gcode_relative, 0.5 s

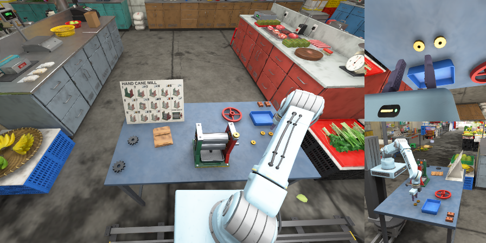R 567 -408 75, -1 0 -100, 7 100 0, 42. Base. Head 0 49. Camera 18 184 779, 65 0 -76, 0 -100 0

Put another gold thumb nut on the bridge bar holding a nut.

G91 G1 X0.6 Y-0.1 Z-7.2 A0.0 B0.0 C0.3 S42.1
